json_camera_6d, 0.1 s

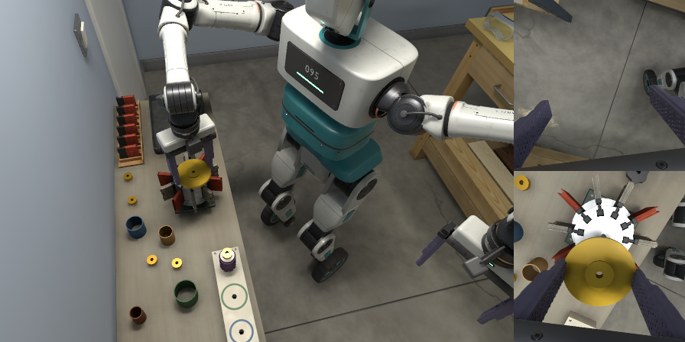R -168 1 976, -3 59 80, 84 -42 34, 84. L 374 221 706, -4 60 80, -62 -64 45, 128. Base. Camera 1812, 4 -60 -80
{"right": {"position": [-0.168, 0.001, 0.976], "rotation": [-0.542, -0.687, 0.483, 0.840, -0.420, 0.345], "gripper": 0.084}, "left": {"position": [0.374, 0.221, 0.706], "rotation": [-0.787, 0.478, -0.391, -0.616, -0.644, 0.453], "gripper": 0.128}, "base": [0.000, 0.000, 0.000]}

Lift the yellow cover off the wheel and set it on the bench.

{"right": {"position": [-0.139, 0.040, 0.951], "rotation": [-0.478, -0.715, 0.510, 0.878, -0.366, 0.310], "gripper": 0.074}, "left": {"position": [0.374, 0.221, 0.706], "rotation": [-0.787, 0.478, -0.391, -0.616, -0.645, 0.452], "gripper": 0.128}, "base": [0.000, 0.000, 0.000]}
